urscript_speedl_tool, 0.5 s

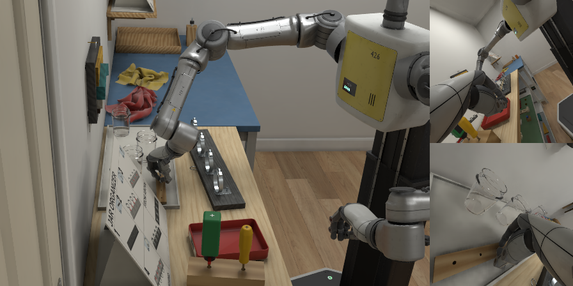R -123 942 1550, 10 99 13, -79 0 61, 0, tips 18 41 122, 20 59 123, 7 47 78, -11 44 70. L 354 775 1061, -18 88 44, 33 47 -82, 0, tips 19 -53 132, 24 -61 136, 6 -49 132, -11 -55 131. Camera 968, 3 46 89, 100 -6 0

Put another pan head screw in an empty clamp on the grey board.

speedl(in_tool([-0.003, 0.001, -0.014, 0.00, 0.00, 0.00]), a=5) # right
rq_move(255) # right
set_thumb([0.000, 0.003, 0.000]) # right
set_index([0.000, -0.003, 0.002]) # right
set_middle([0.000, 0.000, -0.005]) # right
set_ring([0.000, 0.001, -0.005]) # right
speedl(in_tool([0.000, 0.000, 0.000, 0.00, 0.00, 0.00]), a=5) # left
rq_move(255) # left
set_thumb([0.000, 0.000, 0.000]) # left
set_index([0.000, 0.000, 0.000]) # left
set_middle([0.000, 0.000, 0.000]) # left
set_ring([0.000, 0.000, 0.000]) # left
